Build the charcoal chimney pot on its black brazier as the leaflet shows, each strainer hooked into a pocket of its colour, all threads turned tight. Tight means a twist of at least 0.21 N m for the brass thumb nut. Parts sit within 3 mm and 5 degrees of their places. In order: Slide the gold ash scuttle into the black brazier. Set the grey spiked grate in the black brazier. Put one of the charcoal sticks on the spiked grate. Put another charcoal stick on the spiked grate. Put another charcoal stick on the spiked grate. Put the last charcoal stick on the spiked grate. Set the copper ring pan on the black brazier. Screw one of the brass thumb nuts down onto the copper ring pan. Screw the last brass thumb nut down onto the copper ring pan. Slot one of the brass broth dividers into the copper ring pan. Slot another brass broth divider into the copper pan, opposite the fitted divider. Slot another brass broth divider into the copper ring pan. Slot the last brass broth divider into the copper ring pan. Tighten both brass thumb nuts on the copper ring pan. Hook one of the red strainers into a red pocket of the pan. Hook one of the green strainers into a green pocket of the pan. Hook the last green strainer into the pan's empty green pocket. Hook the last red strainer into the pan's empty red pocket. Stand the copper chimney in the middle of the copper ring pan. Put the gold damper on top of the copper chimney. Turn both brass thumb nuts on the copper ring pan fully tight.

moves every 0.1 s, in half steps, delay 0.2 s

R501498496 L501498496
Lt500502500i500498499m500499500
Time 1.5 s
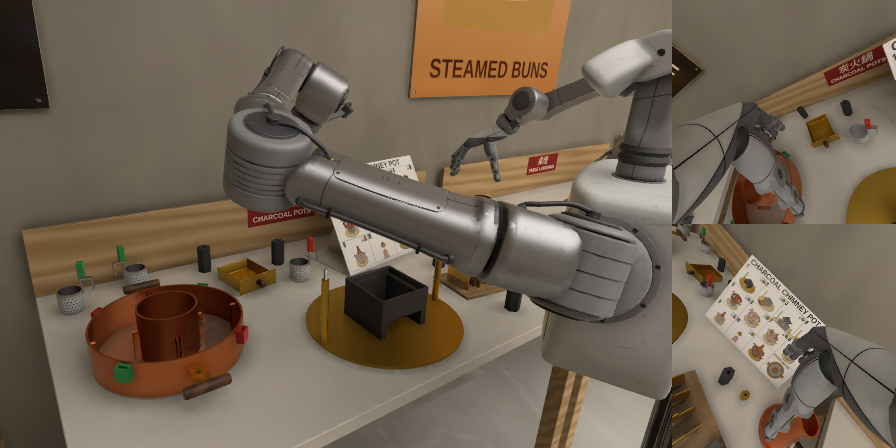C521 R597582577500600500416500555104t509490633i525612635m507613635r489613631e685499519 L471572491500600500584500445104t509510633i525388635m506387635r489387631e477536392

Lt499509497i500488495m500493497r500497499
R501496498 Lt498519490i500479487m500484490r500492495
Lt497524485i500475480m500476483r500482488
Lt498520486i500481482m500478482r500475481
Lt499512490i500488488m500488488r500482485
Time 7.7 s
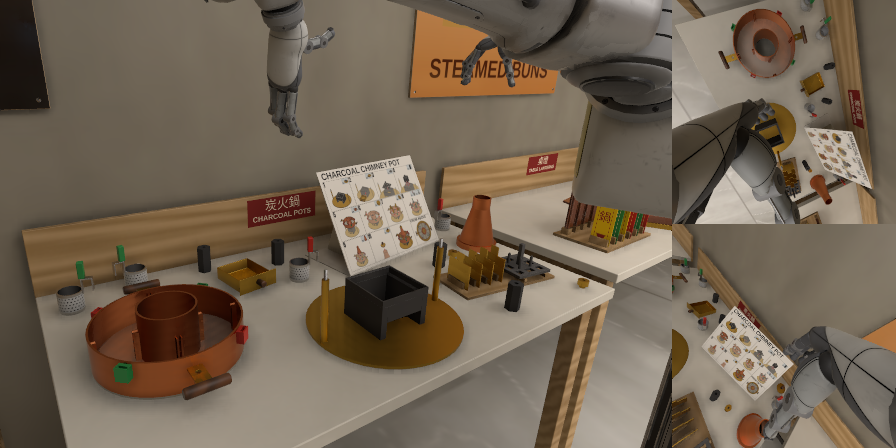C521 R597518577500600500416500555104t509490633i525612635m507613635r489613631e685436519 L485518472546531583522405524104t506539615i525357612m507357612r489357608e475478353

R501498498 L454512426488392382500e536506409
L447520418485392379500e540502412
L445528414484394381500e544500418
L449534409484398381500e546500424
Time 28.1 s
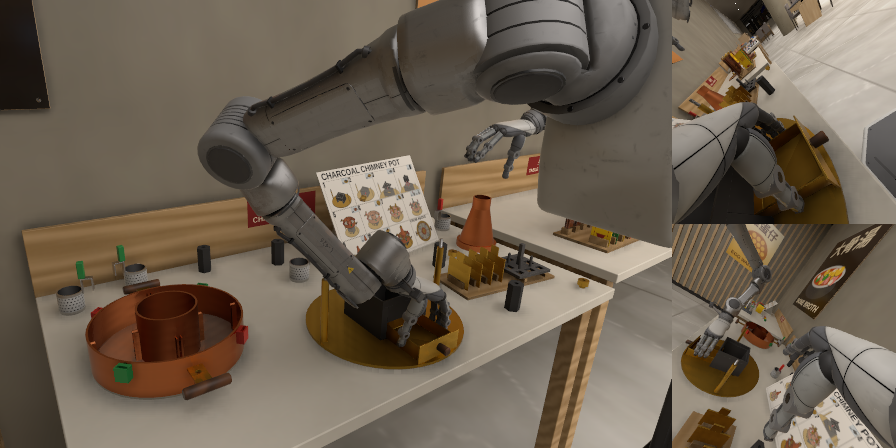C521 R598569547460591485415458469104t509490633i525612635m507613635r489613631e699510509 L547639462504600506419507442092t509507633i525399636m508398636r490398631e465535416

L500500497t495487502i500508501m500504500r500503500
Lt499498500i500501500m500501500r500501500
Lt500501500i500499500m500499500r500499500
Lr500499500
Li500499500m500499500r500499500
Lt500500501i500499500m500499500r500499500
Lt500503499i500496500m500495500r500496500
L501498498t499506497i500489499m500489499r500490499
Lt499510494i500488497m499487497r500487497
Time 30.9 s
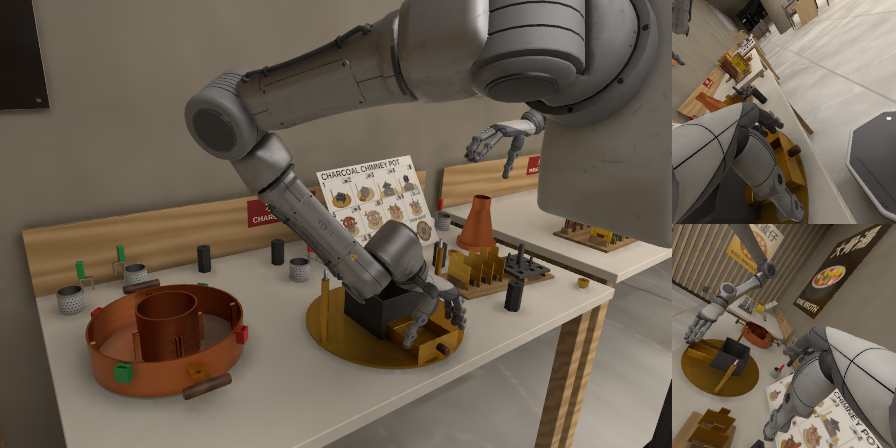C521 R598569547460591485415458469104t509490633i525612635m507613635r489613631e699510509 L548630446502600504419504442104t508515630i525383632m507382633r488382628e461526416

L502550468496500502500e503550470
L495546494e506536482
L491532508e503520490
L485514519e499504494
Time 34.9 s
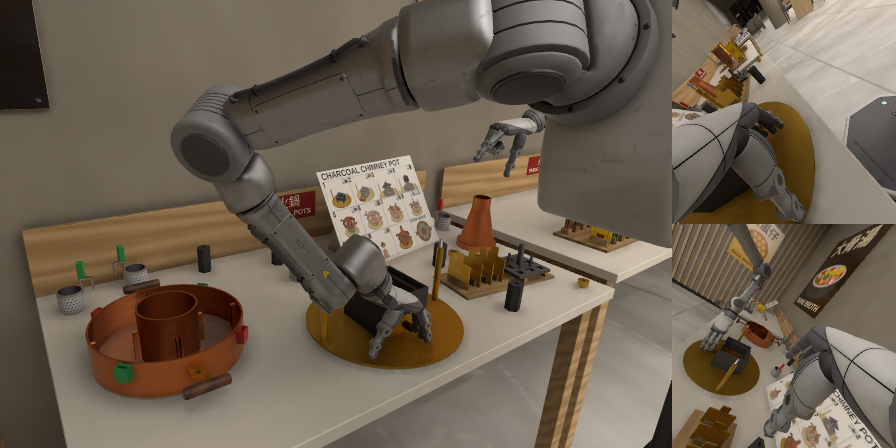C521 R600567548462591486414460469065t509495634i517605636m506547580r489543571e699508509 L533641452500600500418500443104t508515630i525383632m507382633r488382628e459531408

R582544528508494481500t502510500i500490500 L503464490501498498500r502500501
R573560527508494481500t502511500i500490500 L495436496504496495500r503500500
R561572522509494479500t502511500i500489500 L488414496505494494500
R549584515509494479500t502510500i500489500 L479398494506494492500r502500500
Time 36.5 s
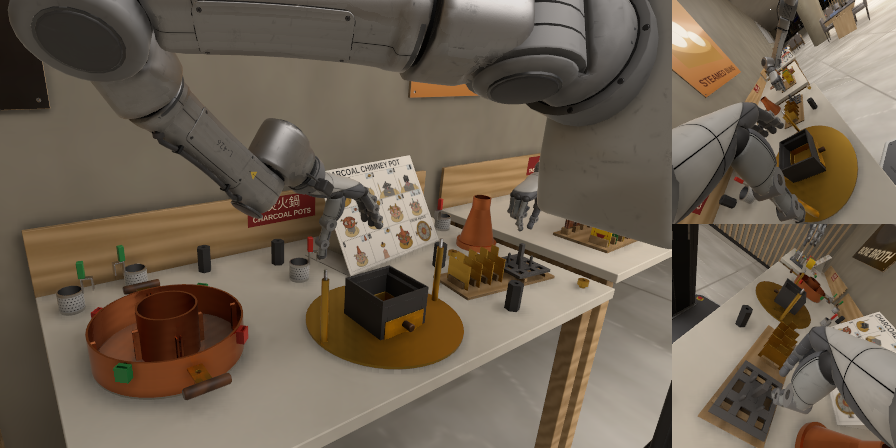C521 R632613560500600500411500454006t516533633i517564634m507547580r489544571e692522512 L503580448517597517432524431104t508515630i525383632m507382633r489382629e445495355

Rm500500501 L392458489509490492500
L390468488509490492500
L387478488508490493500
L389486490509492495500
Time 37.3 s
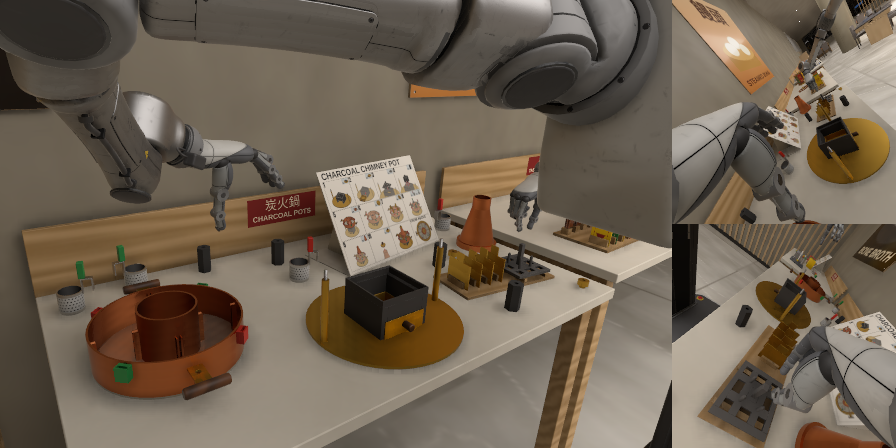C521 R632613560500600500411500454013t515530634i517571635m507547580r489543571e692522512 L461566445524592531443539427104t508515630i525383632m507382633r489382629e450493338

L488510496
hold
hold
hold
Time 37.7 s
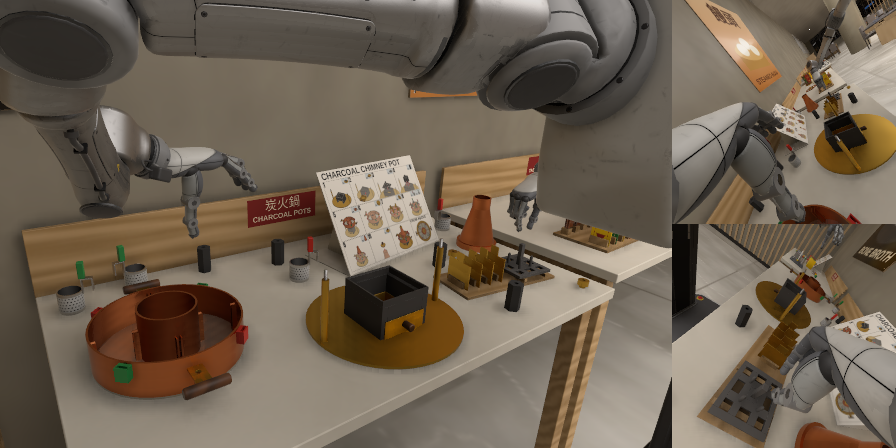C521 R632613560500600500411500454013t515530634i517571635m507547580r489543571e692522512 L450569444525590535447543427104t508515630i525383632m507382633r489382629e449496338

hold
hold
L504500498
hold
hold
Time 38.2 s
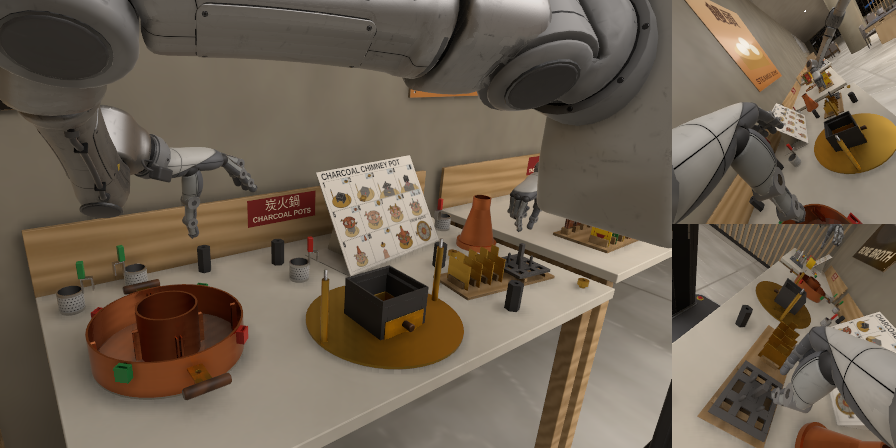C521 R632613560500600500411500454013t515530634i517571635m507547580r489543571e692522512 L450569444525590535447543427104t508515630i525383632m507382633r489382629e449496338

hold
R501522496
R499546494
R499554494
R500550497500502500500
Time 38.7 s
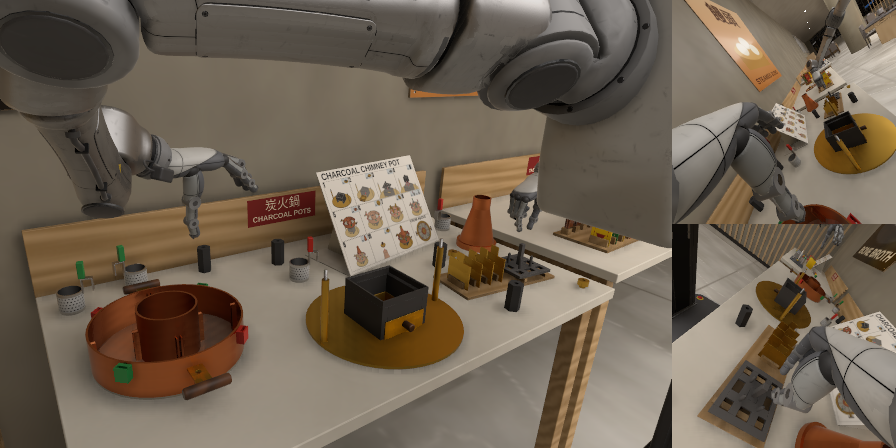C521 R632613560500600500411500454013t515530634i517571635m507547580r489543571e692523512 L450569444525590535447543427104t508515630i525383632m507382633r489382629e449496338

R501544496
R501536496
R501520498
hold
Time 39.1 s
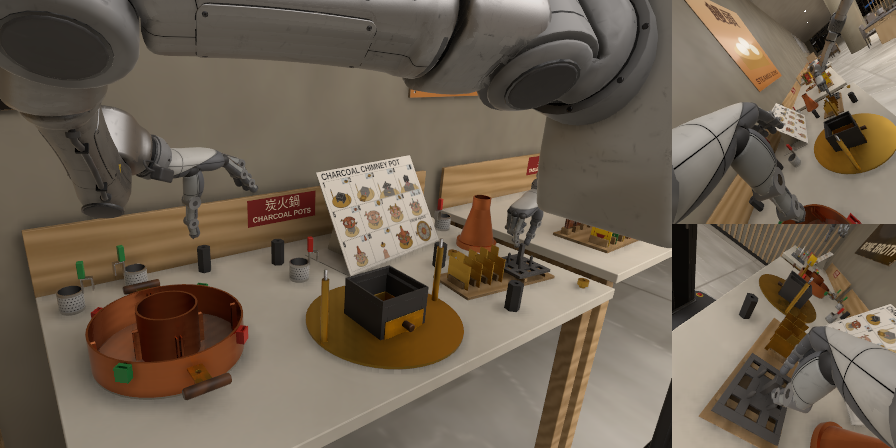C521 R631625559500600500411500455013t515530634i516571635m507547580r489543571e688531512 L450569444525590535447543427104t508515630i525383632m507382633r489382629e449496338

hold
hold
hold
hold
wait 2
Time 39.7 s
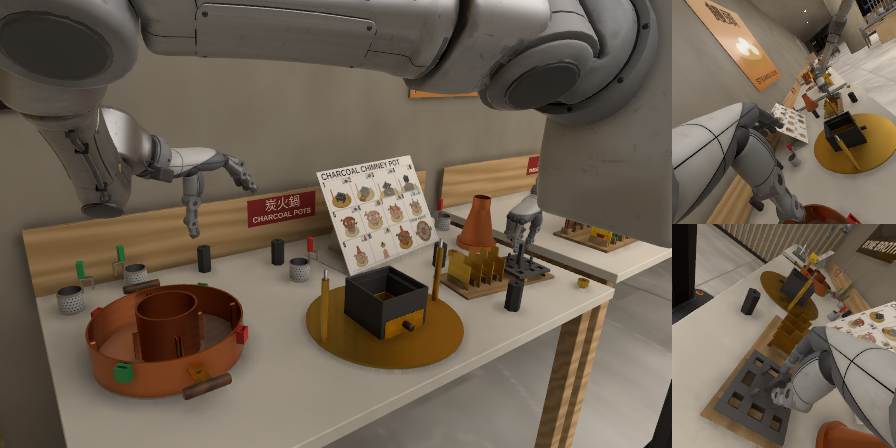C521 R632629559500600500411500455013t515530634i516571635m507547580r489543571e687533512 L450569444525590535447543427104t508515630i525383632m507382633r489382629e449496338

Rt501504500i500497500
Rt501506500i500496500
R501498498i500496500
Rt501505500i500495500
Rt500504500i500495500
R501498498t501504500
Rt501504500i501495500
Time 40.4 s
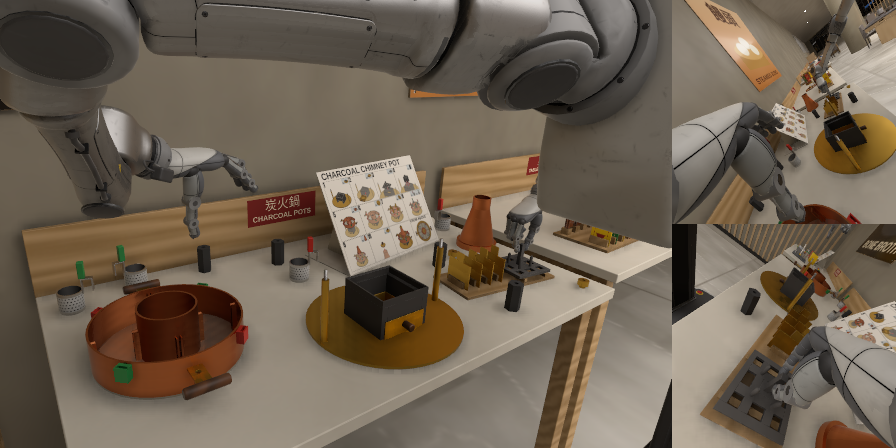C521 R632629559500600500411500455005t516536634i517567635m507547580r489543571e687533512 L450569444525590535447543427104t508515630i525383632m507382633r489382629e449496338

Rt500506498i501494498
Rt502520492i504479491m500500497r500501498
Rt504534483i507467482r500500497
Rt505538480i508464479m500500496r500500497
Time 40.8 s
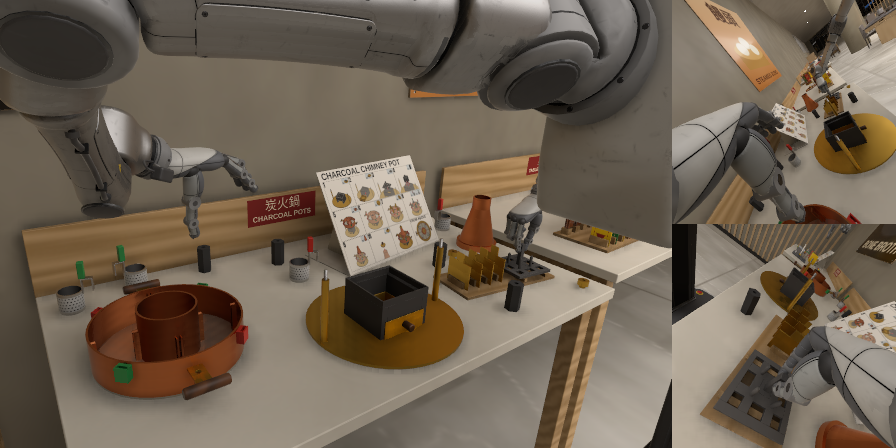C521 R632629559500600500411500455001t517539635i517563636m507547580r489543571e687533512 L450569444525590535447543427104t508515630i525383632m507382633r489382629e449496338

R501496498t505537481i507464480m500500497r500500497
R501492498t505537481m500500497r500500497 L500498497
R500486497t505537481m500500497r500500497
R498474496t505537481m500500497r500501497
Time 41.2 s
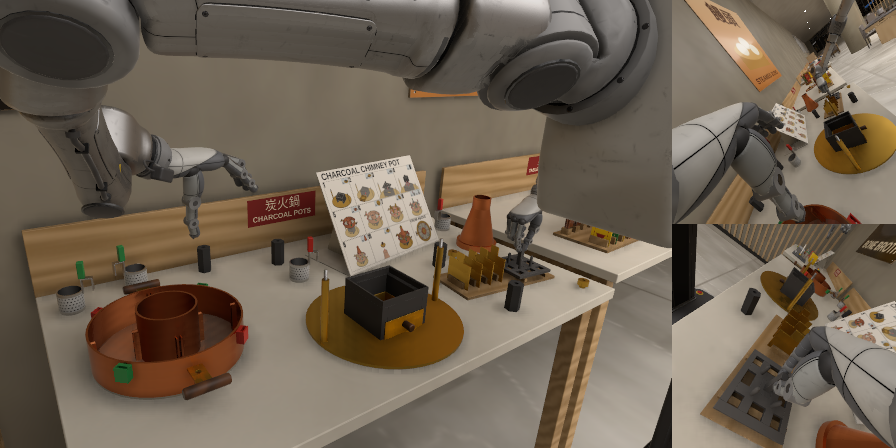C521 R632629559500600500411500455000t517540634i517562635m507548576r489543567e687533512 L450569444525590535447543427104t508515630i525383632m507382633r489382629e449496338

R495456496500498500500t504537480m500500497r500501497
R489432491t504537480m500500497r500501497
R483416486500498500500t504536480m500500497r500501497
R476406479500498500500t504536481i507464479m500500497
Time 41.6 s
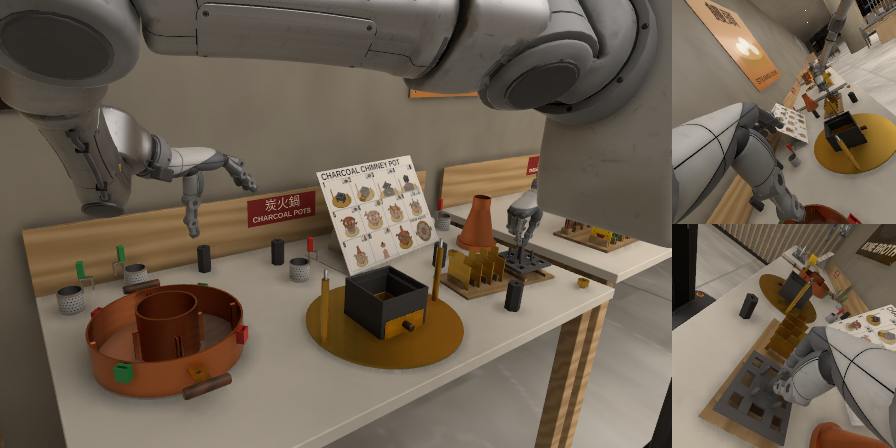C521 R631623559500600500411500454000t517541634i517562635m507548572r489544563e689530512 L450569444525590535447543427104t508515630i525383632m507382633r489382629e449496338

R465402473t504536481m500500497r500501499
R454404464499496502500t504536481m500501498r500502499
R445410460t504536481
R436420455t504536481m500501499
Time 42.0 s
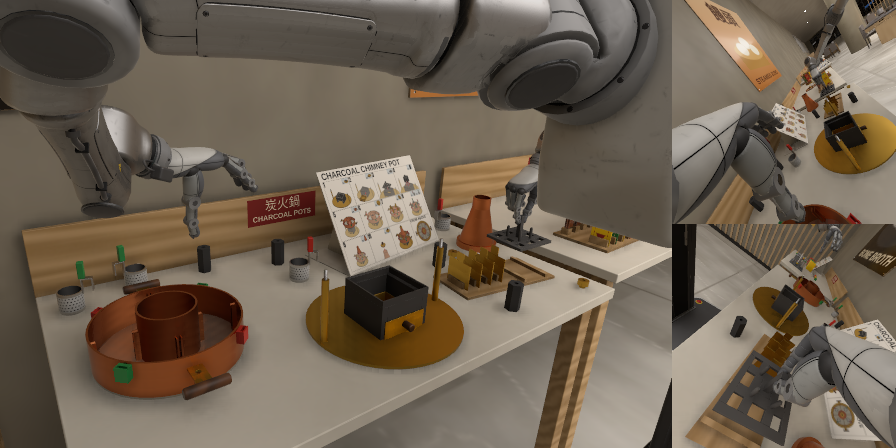C521 R625604555500600501412501453000t517541633i518562635m507548569r489545561e694517512 L450569444525590535447543427104t508515630i525383632m507382633r489382629e449496338

R428428449500498500500t504536481
R422436444500496500500t504536481
R419444442497496500500t504536481
R415454439t504536481
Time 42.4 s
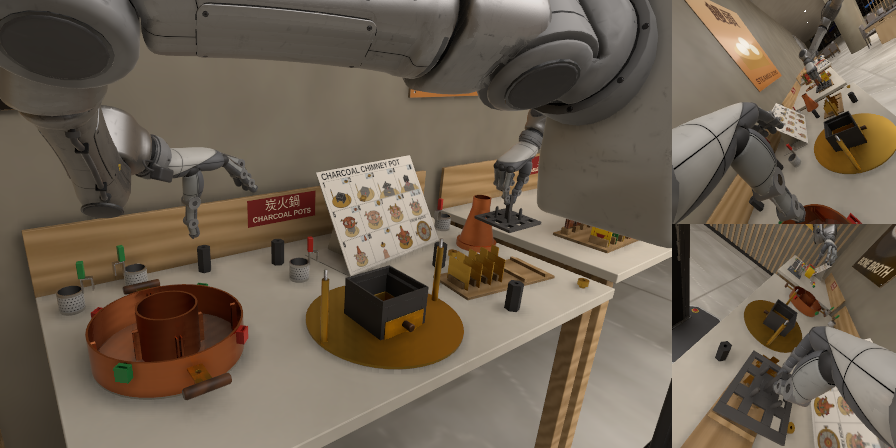C521 R611588545500600501413501451000t517541633i518562635m507549568r489547560e695507513 L450569444525590535447543427104t508515630i525383632m507382633r489382629e449496338

R412464437499498502500t504536481
R412472437499496502500t504536482i507463479e451502530
R410478437t504536482
R408484436499496502500t504536482
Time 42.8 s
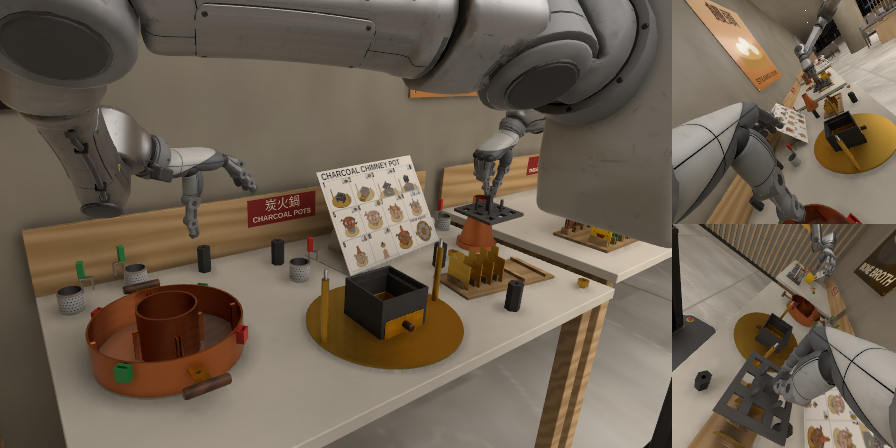C521 R593580533500600500414501449000t517541633i518562635m507549568r489547560e689505517 L450569444525590535447543427104t508515630i525383632m507382633r489382629e449496338

R409488434t504536481
R411492436502498501500t505536481
R411494436502498501500t505536481
R411496436499496502500t505536481
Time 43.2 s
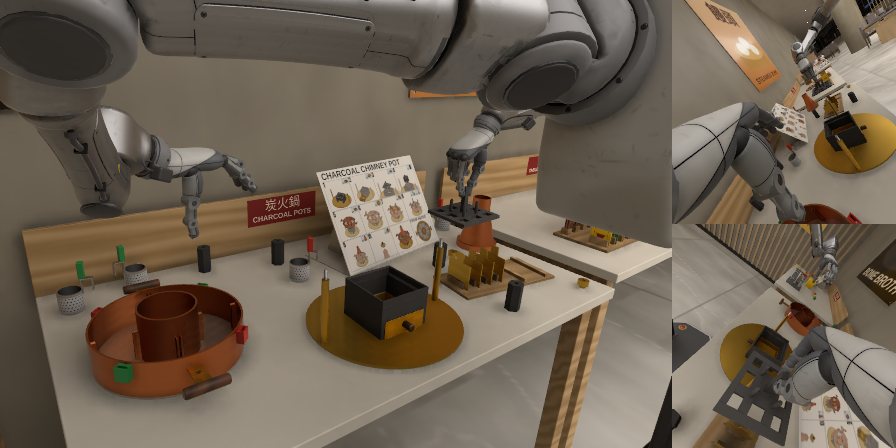C521 R573578519500600500415500447000t517541634i518562635m507549568r489547560e676507523 L450569444525590535447543427104t508515630i525383632m507382633r489382629e449496338

R411500436t505536481
R412508437502498501500t505536481
R414518438502498501500t505536481
R419528442499496502500t505536481
